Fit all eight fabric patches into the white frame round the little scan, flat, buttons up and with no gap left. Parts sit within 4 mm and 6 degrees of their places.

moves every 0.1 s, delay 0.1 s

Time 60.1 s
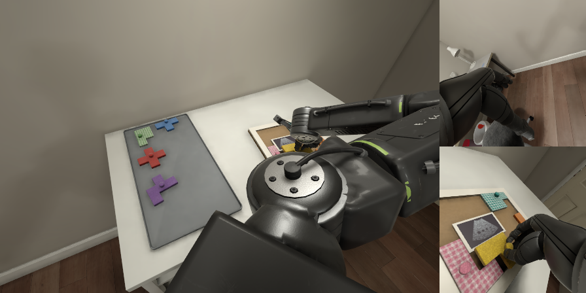C546 R570627372493599508576500565008t513531604i518553605m503550604r492534555l482533550e595540306 L402578169500600500587500451080t513510603i518411604m503410605r489410602l476412586e471567112 E439546

R499507499503500501500
R499507499
R499506499
R500505499
R500504499
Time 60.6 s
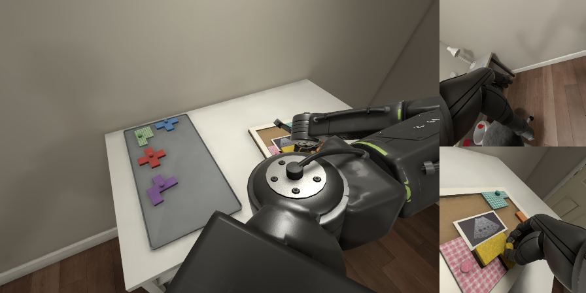C546 R570630372492599511576499565008t513531604i518553605m503550604r492534555l482533550e595542306 L402578169500600500587500451080t513510603i518411604m503410605r489410602l476412586e471567112 E439546

R500504499
R499503499499500499500
R499503500498500498500
R498504500496500496500
R497504501495500495500
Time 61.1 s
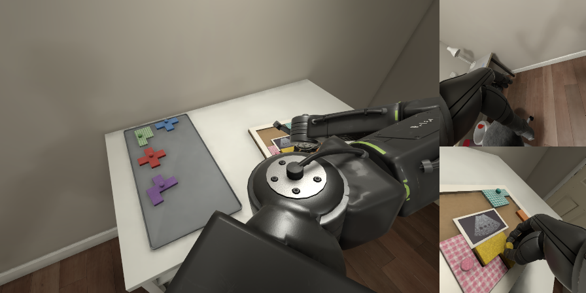C546 R570631372493599510576499565008t513531604i519554605m503550604r492534555l482533550e595543306 L402578169500600500587500451080t513510603i518411604m503410605r489410602l476412586e471567111 E439546

R497504501495500495500
R497504501496500496500
hold
hold
hold
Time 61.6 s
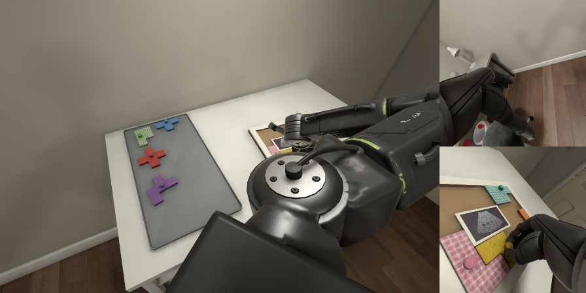C546 R569633372499600504576498565008t513532604i519554605m503550604r492534555l482533550e593543311 L402578169500600500587500451080t513510603i518411604m503410605r489410602l476412586e471567111 E439546

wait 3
R499501500
hold
hold
R499500500t500504499i500497499m500498499
R499499500t500501500i500499500m500499500
R499498500t500499500i500501500m500501500
R499496500t500499500i500502500m500502500
R499490500t500498500i500502500m500502500
R499484501t500497500i500503500m500503500
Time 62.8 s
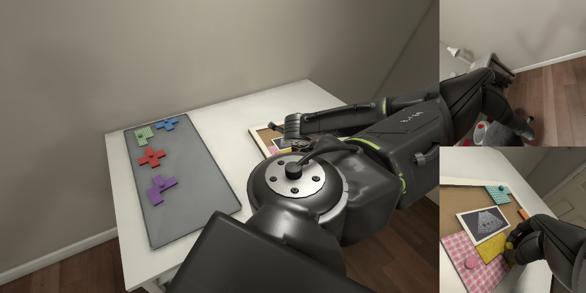C546 R569632372499600504576498565011t513530604i519556606m503552604r492534555l482533550e593543311 L402578169500600500587500451080t513510603i518411604m503410605r489410602l476412586e471567111 E439546

R493481505500497500500t500491500i500506500m500507501
R486482510499493500500t500489500i500506500m501508501
R472485517499487500500i501503500m502506501
R460487523499482500500t500495500
R449490528500478500500m501502500e487506526
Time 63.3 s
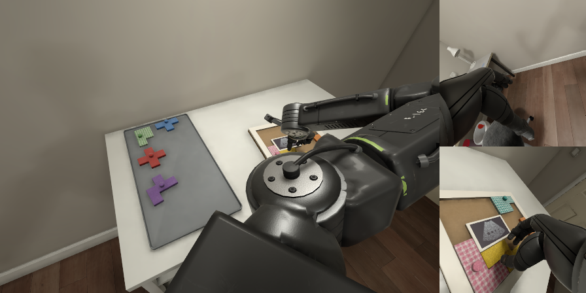C546 R563625375499600503570499571030t513519604i519562606m504560605r492534555l482533550e592540312 L402578169500600500587500451080t513510603i518411604m503410605r489410602l476412586e471567112 E439546

R441492529500475500500e483509531
R435494528500473500500e481511533
R431496525500473500500e478511535
R429497522500472500500e475512535
R427498518500472500500e474513534
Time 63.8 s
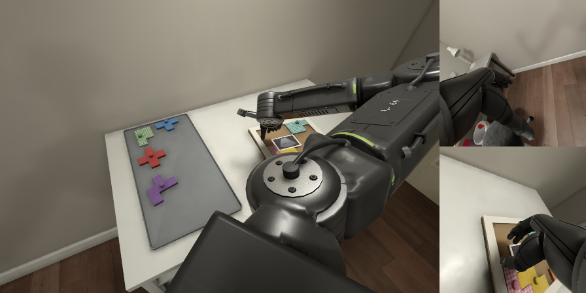C546 R539623386498600502542499591032t513518604i520562606m505562605r492534555l482533550e586543323 L402578169500600500587500451080t513510603i518411604m503410605r489410602l476412586e471567111 E439546

R426499514500472500500
R424499510500472500500
R424499506500473500500
R423500501500472500500
R422500497500473500500
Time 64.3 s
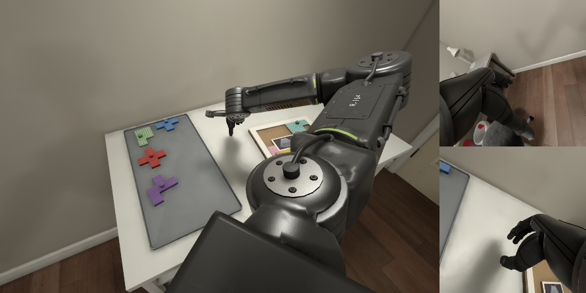C546 R510623391499600500505500600032t513518604i520562606m505562605r492534555l482533550e574548337 L402578169500600500587500451080t513510603i518411604m503410605r489410602l476412586e471567111 E439546

R422500492500472500500
R422499488500473500500
R422499484500472501500
R422500479500472501500
R423502475501472500500
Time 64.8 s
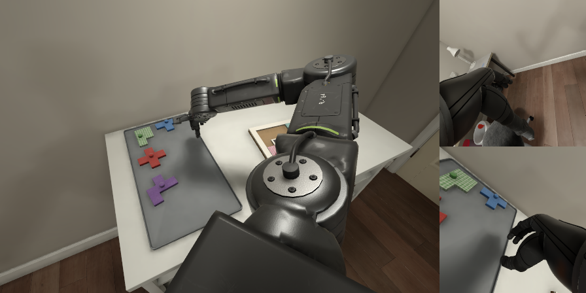C546 R479623387499600499467500594032t513518604i520562606m505562605r492534555l482533550e559554348 L402578169500600500587500451080t513510603i518411604m503410605r489410602l476412586e471567111 E439546

R424505470501472500500
R427507467501473500500
R437510468500476500500e454512510
R449513471500481500500e460509507
R465515479500487501500
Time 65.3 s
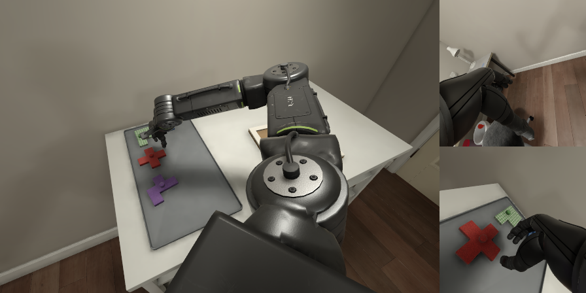C546 R450625376500600500435501576032t513518604i520562606m505562605r492534555l482533550e540560354 L402578169500600500587500451080t513510603i518411604m503410605r489410602l476412586e471567111 E439546

R479516486500492501500
R491511493
R497506497
hold
hold
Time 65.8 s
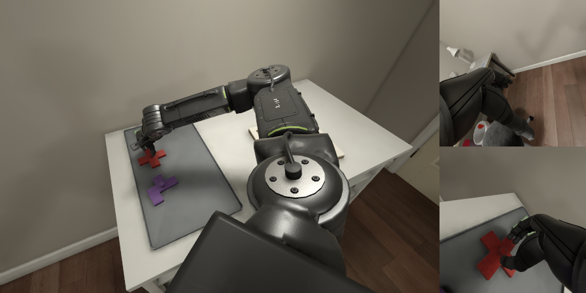C546 R443630371500600500428500570032t513518604i520562606m505562605r492534555l482533550e532563355 L402578169500600500587500451080t513510603i518411604m503410605r489410602l476412586e471567111 E439546

hold
hold
hold
R502499499
R503498499
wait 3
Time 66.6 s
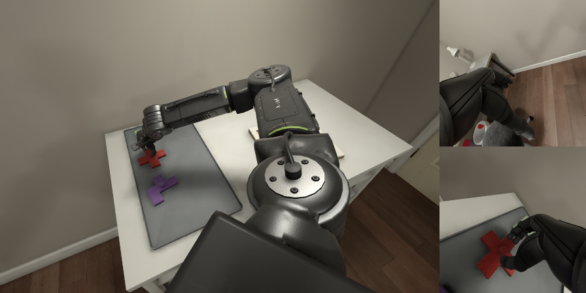C546 R443630371500600500428500570032t513518604i520562606m505562605r492534555l482533550e532562355 L402578169500600500587500451080t513510603i518411604m503410605r489410602l476412586e471567111 E439546

hold
R501501500t500504500i500494499m500495500
R501503500
R501505500500499500500t500504500i500495500m500495500
R501507499t500499500i500501500m501500500
R501507499t500504499i500499500m500498499r500500499l501500499
R501507499t500502500i500499500m500499500r500500501l501500500
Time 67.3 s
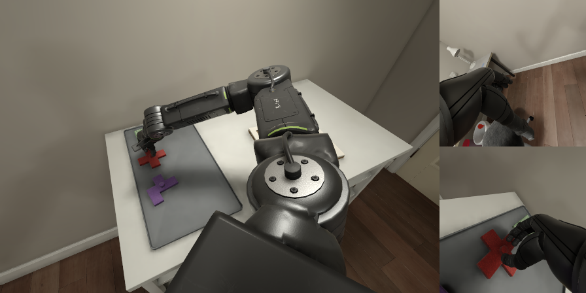C546 R443632371500600500428500569023t513521604i520557605m505557605r492534555l482533550e532563355 L402578169500600500587500451080t513510603i518411604m503410605r489410602l476412586e471567111 E439546

R501507500r500501500
R501507500t500505499i500497499m500497499r500500498l500500498
Rt500500501i500499500m500499500r500500501l500500501
Rt500504500i500498500m500498500r500500499l500500499
Rt500497501i500502501m500502501r500500501l500500501
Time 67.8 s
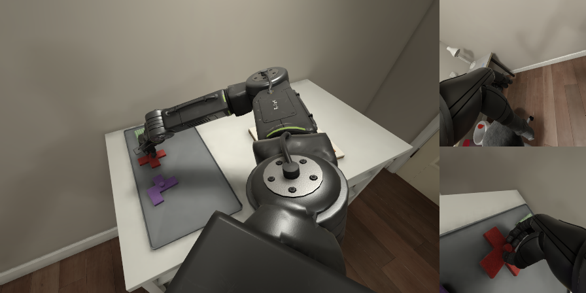C546 R443634371500600500428500569016t513526604i520554605m505554604r492534554l482533549e531564355 L402578169500600500587500451080t513510603i518411604m503410605r489410602l476412586e471567111 E439546

Rt500498500i500501500m500501500
Ri500501500m500501500
Rt500501500i499500500
Rt500504500i499497500m499496499
Rt500506499i499496499
Rt501507499m499496499
